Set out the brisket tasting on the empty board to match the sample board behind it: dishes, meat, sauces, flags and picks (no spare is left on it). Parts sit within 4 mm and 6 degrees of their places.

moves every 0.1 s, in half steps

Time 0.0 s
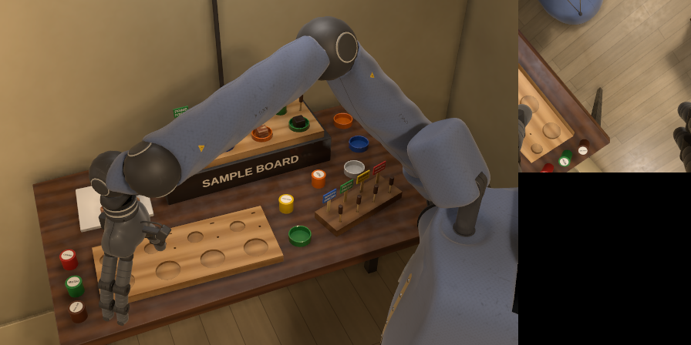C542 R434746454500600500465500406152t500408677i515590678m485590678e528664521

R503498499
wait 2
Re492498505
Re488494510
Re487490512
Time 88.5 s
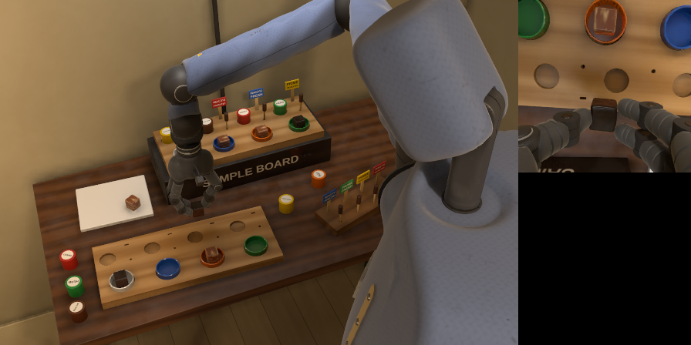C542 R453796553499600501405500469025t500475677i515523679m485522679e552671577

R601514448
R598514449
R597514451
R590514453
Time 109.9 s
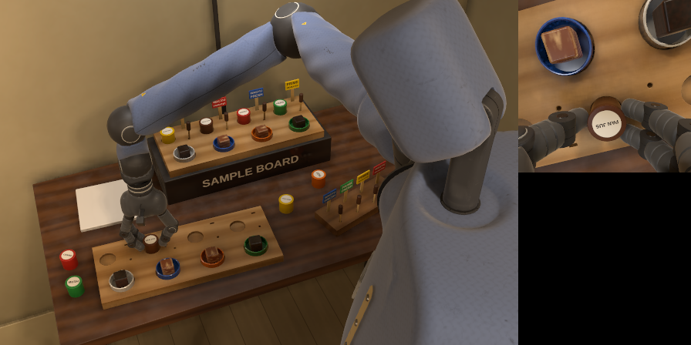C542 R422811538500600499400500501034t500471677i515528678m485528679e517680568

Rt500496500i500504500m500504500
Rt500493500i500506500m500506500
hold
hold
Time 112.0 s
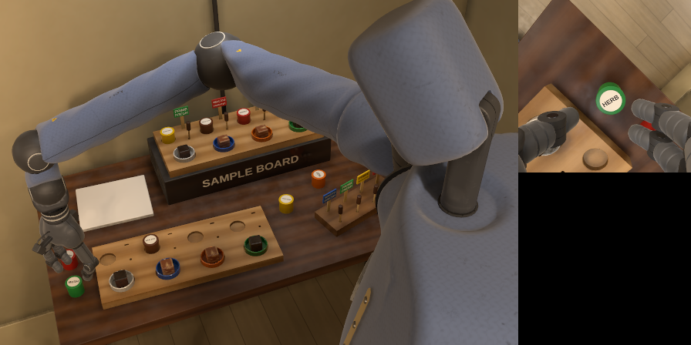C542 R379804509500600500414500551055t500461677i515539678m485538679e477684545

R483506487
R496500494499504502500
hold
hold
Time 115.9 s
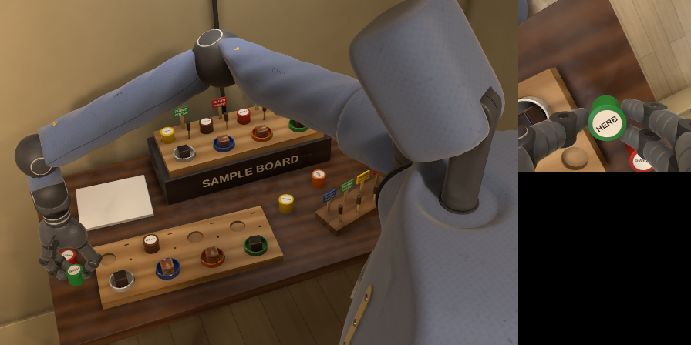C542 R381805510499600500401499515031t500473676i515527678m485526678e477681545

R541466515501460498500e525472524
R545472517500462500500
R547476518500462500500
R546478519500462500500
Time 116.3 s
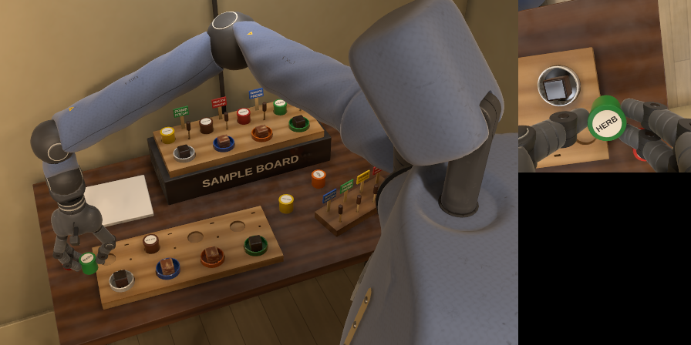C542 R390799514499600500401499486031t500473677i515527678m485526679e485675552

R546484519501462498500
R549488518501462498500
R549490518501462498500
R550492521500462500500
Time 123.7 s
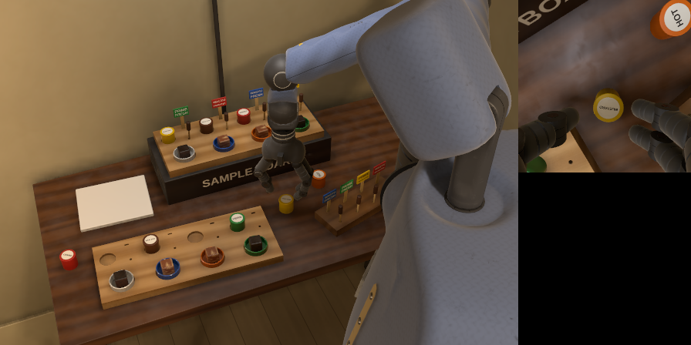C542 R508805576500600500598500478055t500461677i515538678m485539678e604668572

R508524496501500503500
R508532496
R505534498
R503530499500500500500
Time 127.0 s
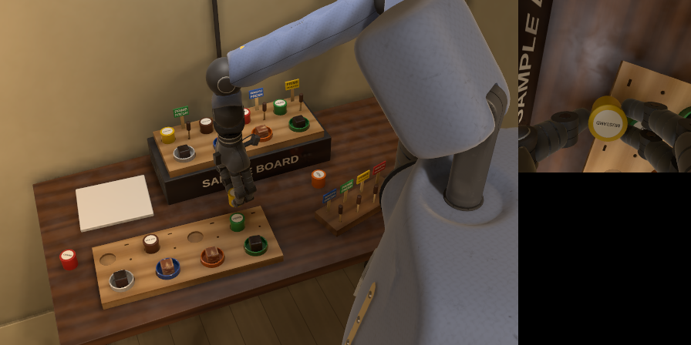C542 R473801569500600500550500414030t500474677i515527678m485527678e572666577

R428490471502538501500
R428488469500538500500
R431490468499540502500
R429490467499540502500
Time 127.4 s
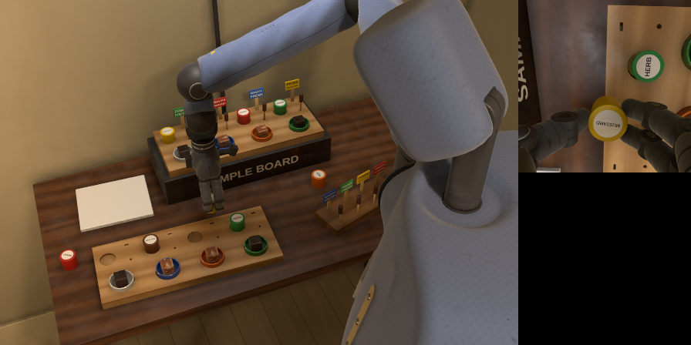C542 R457800563500600500523500403030t500474677i515527678m485527678e556666577

R432490466500538500500
R430488465500538500500
R430490463500540500500
R433490462500540500500e428500488
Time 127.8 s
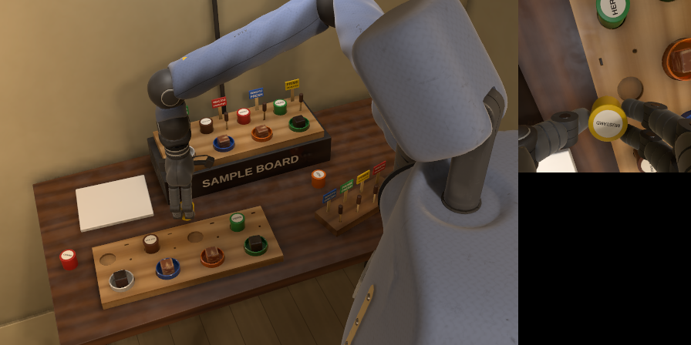C542 R442799555500600500494500400030t500474677i515527678m485527678e540667575

R431490461500540500500
R434490460502538501500
R434492460501538503500
R431490461499538502500
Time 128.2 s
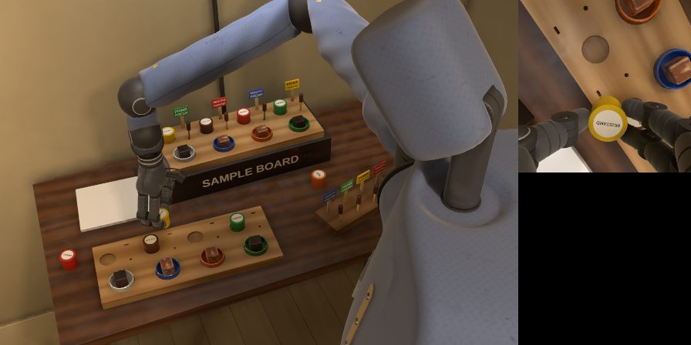C542 R427797547500600500465500406030t500474677i515527678m485527678e525667572

R433492462500538500500
R434494460500538500500
R433494462500540500500e429508473
R433496462501540503500
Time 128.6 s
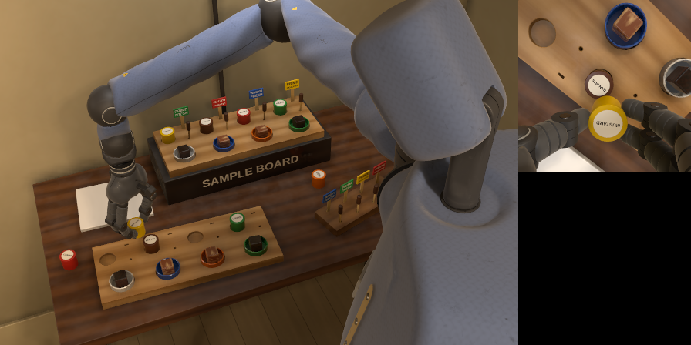C542 R412797539501600500439500421030t500474677i515527678m485527678e510669566

R434498460501538503500
R437506463500538500500
R439510464500538500500
R451518471500538500500
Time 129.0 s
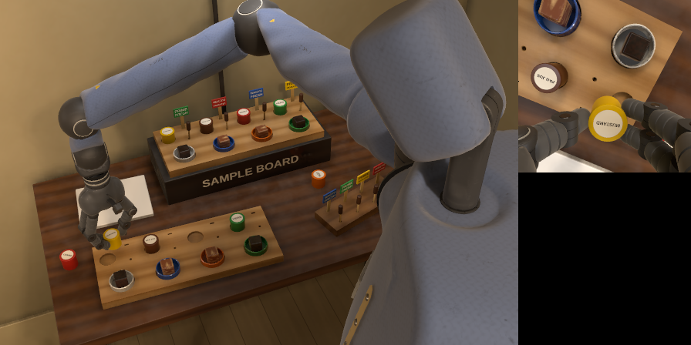C542 R399799531501600500419501441030t500474677i515527678m485527678e497673560

R463520478501538503500
R480522486501532503500
R491518490499522502500e483516489
R498508495500512500500
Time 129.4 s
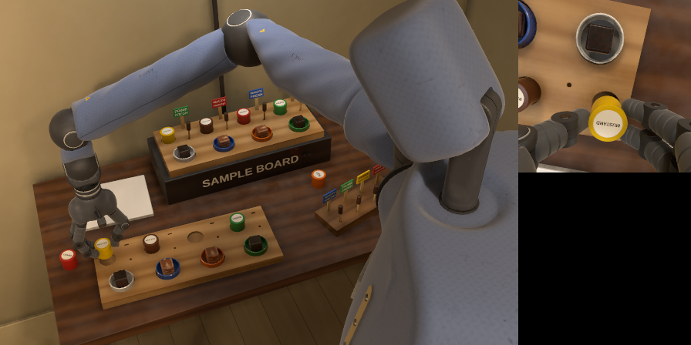C542 R394804529501600500409500460030t500474677i515527678m485527678e491677556

hold
hold
hold
R504506501499500502500
R505514504
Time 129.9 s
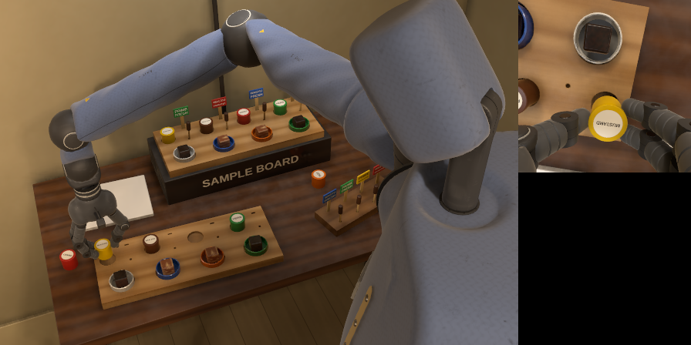C542 R394805529500600500408500460030t500474677i515527678m485527678e491678556

R506518502497500501500
R503520499
R503520499
R501514496t500503499i500496499m500497499
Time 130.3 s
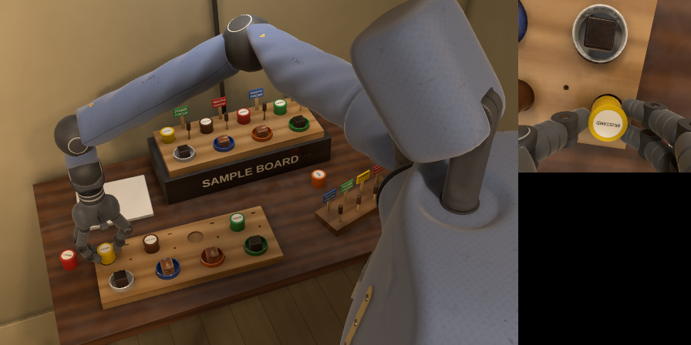C542 R395810530500600498408499460030t500474677i515527678m485527678e492680556

R501506496t500501500i500499500m500499500
Rt500499500i500501500m500501500
Rt500498500i500502500m500502500
Rt500497500i500504500m500504500
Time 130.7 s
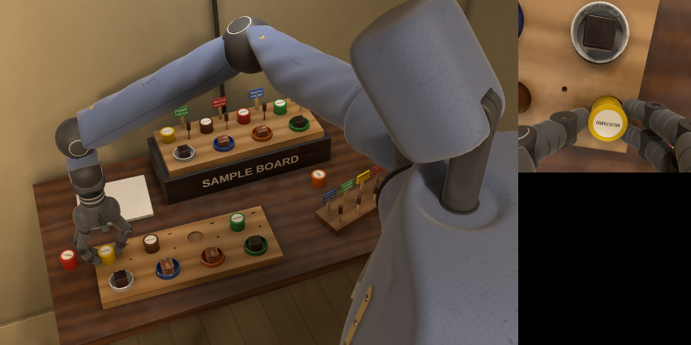C542 R395811530500600499408499460033t500472677i515529679m485528678e492681556

Rt500496500i500505500m500505500
Rt500492500i500506500m500507500
Rm500504500
hold
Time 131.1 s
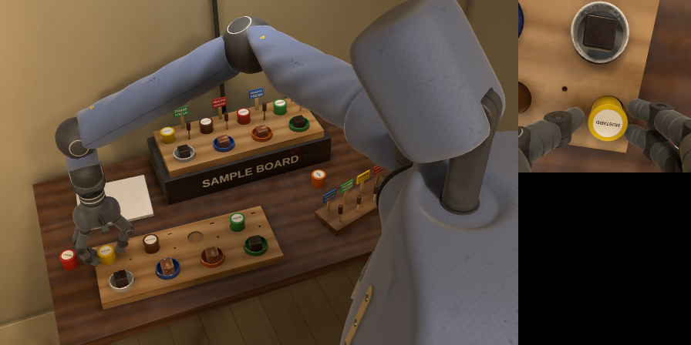C542 R395811530500600499408499460046t500465677i515535679m485534678e492681556

hold
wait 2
R501492498
R501486498
R503480497
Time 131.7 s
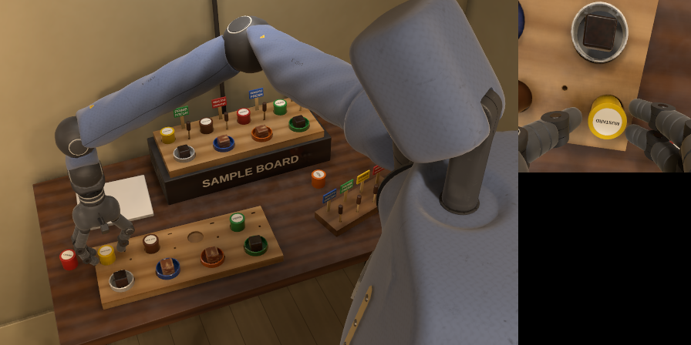C542 R395810530500600499408499460049t500464677i515535679m485534678e492681556

R503478497
R501476498
R501474498t500497499i500503499m500504500
R500476496500492500500
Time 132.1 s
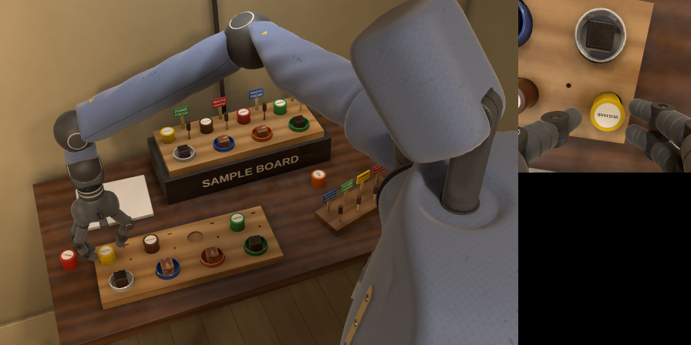C542 R395806530500600499408499460050t500463677i515536678m485535678e493679557

R497478497500482500500t500497500
R493482497500472500500
R488484498500466500500e478484490
R482486497502462501500
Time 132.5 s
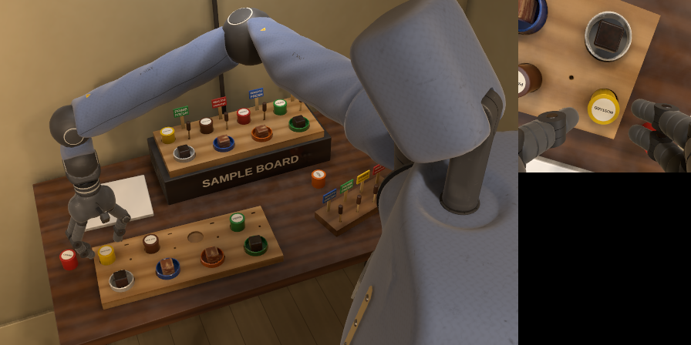C542 R393803530500600498417499444055t500460677i515538678m485538678e491676556

R477488498502460501500
R477492498500462500500
R473492498500462500500
R468494499502462501500
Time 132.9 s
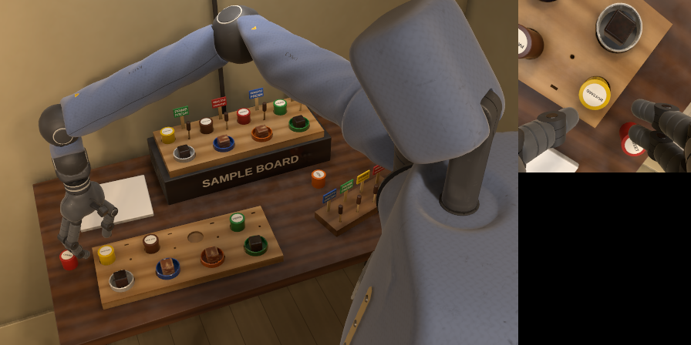C542 R387801530500600498437499422055t500460677i515538678m485538678e486673553

R467496498502462501500
R465498497502460501500
R467498498502462501500e460492470
R465498496500462500500
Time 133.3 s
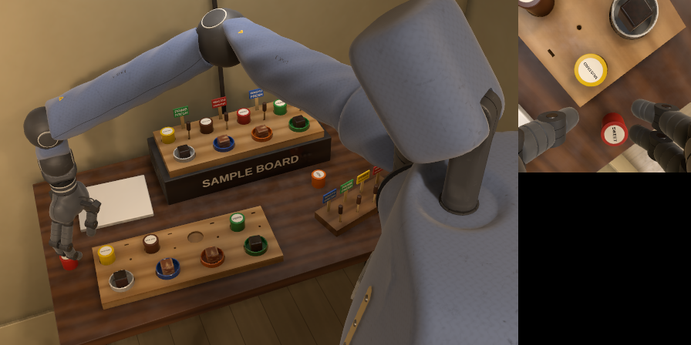C542 R380802530500600499463499407055t500460677i515538678m485538678e478671547

R468498499500462500500
R473500498502460501500
R475500497501462503500
R477500498501462503500
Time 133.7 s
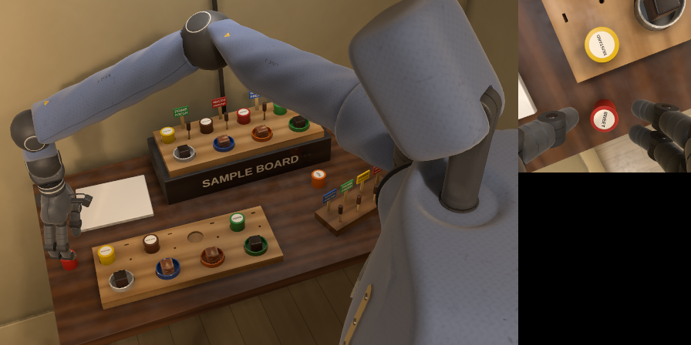C542 R373802530501600499491499400055t500460677i515538678m485538678e472670542

R482502497502462501500
R486502497502460501500
R489504496500462500500
R493504497499470502500
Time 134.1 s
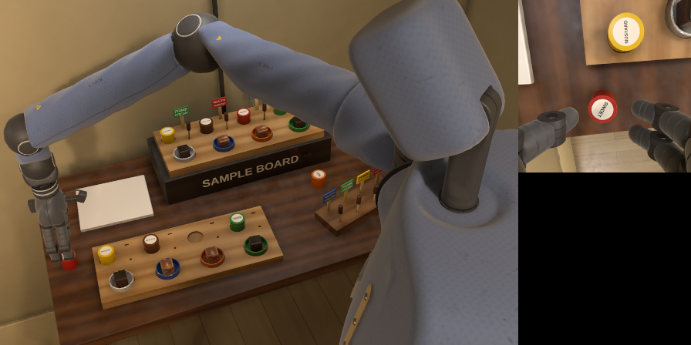C542 R369804530501600499520499402055t500460677i515538678m485538678e468669539

R494502498499478502500e486498486
hold
R501496498502498501500
hold
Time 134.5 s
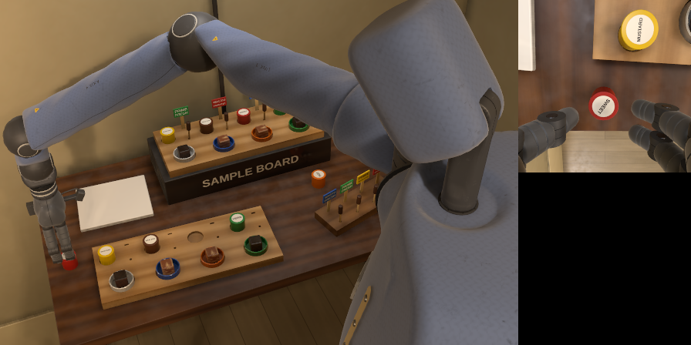C542 R368804530500600499530499405055t500460677i515538678m485538678e467668538

hold
R504510501500500500500
R505524504
R506534502
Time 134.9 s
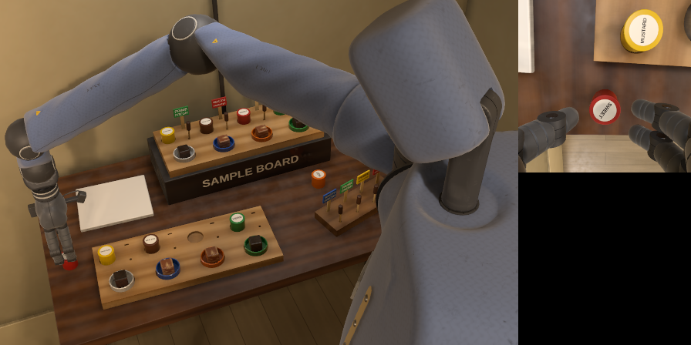C542 R369807531500600499530499405055t500460677i515538678m485538678e466670537

R503534499
R501532496
R501524496
R501510496
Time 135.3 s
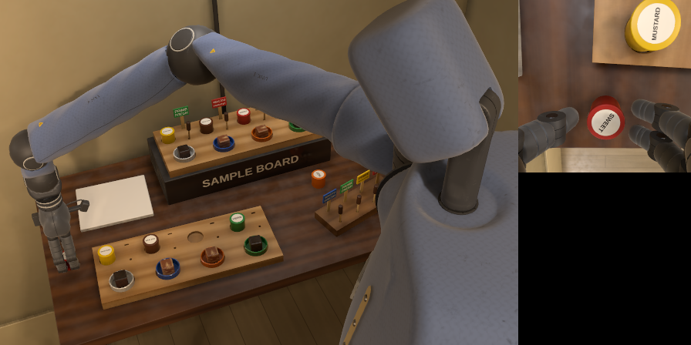C542 R369815531500600499530499405055t500460677i515538678m485538678e465674536

hold
hold
Rt500504500i500496500m500496500
Rt500512500i500489500m500488500
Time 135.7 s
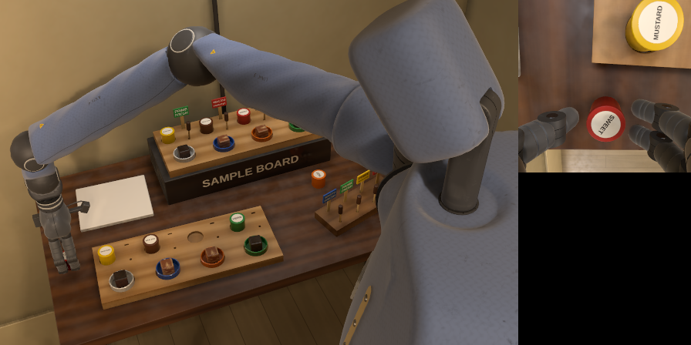C542 R369815531500600499530499405054t500461677i515538678m485538678e465675536

Rt500512500i500489500m500488500
Rt500511500i500489500m500489500
Rt500503499i500498500m500498499
Rt500504498i500498499m500497498
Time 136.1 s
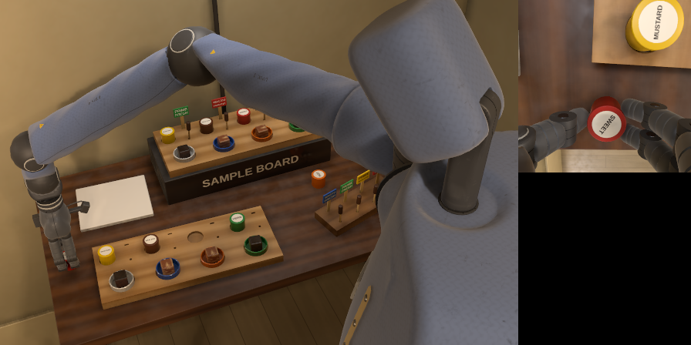C542 R369815531500600499530499405032t500472677i515527678m485527678e465675536

Rt500504498m500497499
Rt500505499i500497499m500495499
hold
Ri500497500
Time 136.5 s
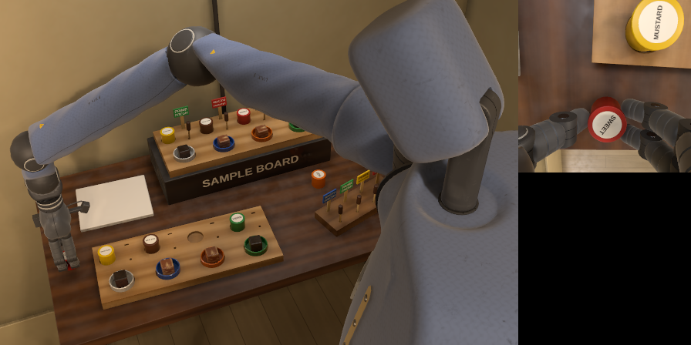C542 R369815531500600499530499405031t500473676i515527677m485527678e465675536

hold
hold
R503488497500506500500
R503478497500516500500
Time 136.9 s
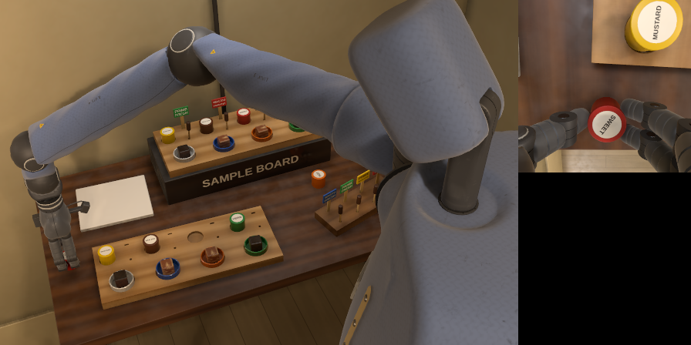C542 R369815531500600499528499404031t500473676i515526678m485527678e466674536

R503470499502528501500
R505468498500534500500
R513464500500538500500
R519460501500538500500
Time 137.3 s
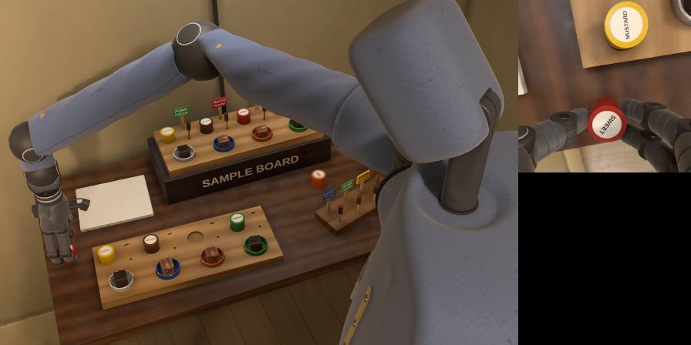C542 R370809531500600500505500400031t500473676i515526678m485527678e469673539

R529458502500538500500
R537458505500538500500e524488526
R543464505499538497500
R547470505498538499500
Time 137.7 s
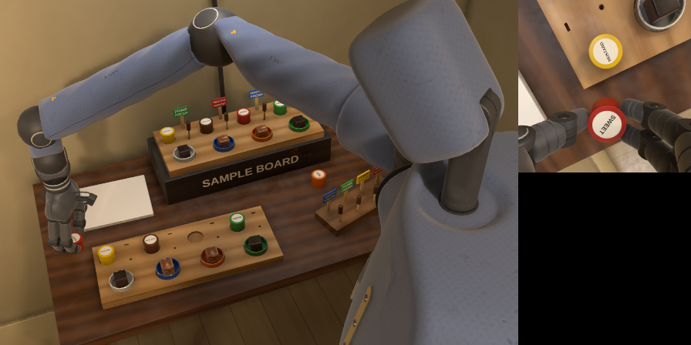C542 R377801532500600500476500403031t500473676i515526678m485527678e477670546

R551476506500538500500
R553480507500538500500
R553482507499538497500
R555486508499538497500
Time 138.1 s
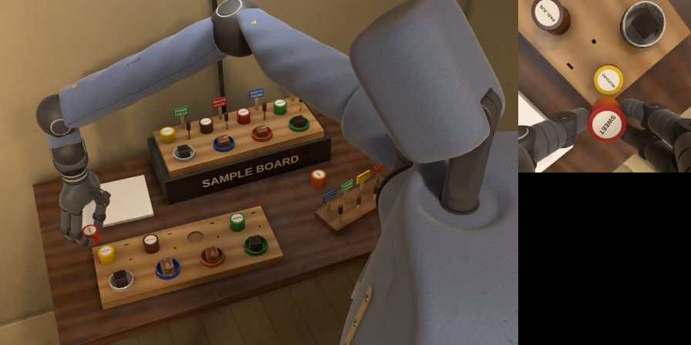C542 R388797535500600500449500414031t500473676i515526678m485527678e488669554

R554488505500536500500
R555492506500536500500
R557492508500538500500e542502524
R557492508498538499500
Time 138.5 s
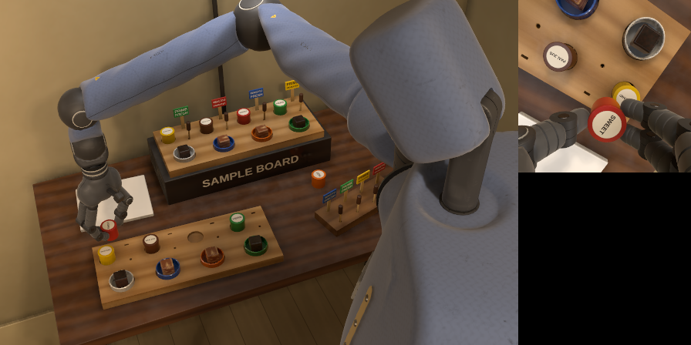C542 R400795537499600500428500431031t500473676i515526678m485527678e499670561

R555492506498538499500
R555494506501538498500
R555498508501538498500
R555498508500538500500
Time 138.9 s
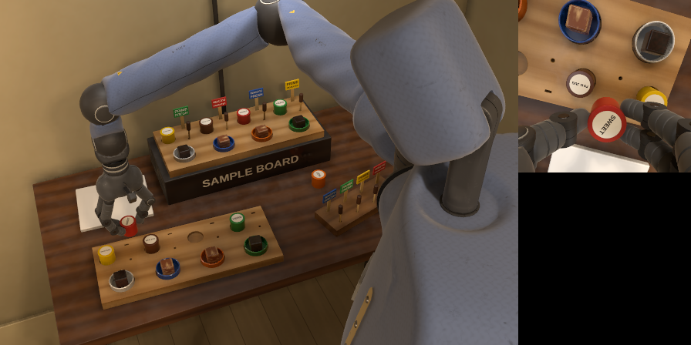C542 R411795539500600500411500455031t500473676i515526678m485527678e510671566

R555498508500538500500
R557498507498538499500
R555498506498538499500e546500515
R555500508500538500500
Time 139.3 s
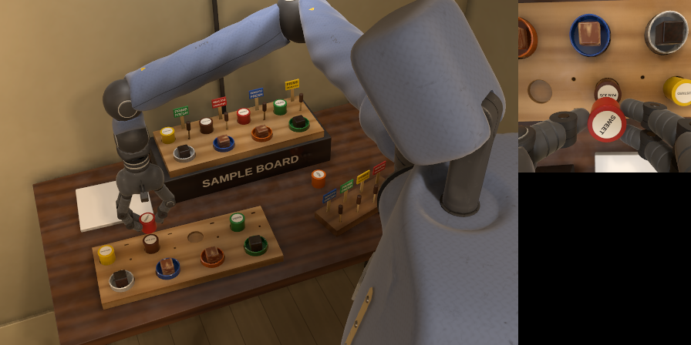C542 R423795541500600500402500482031t500473676i515526678m485527678e521672570

R553500507500538500500
R555504506498536499500
R555502508498538499500
R555506508501538498500
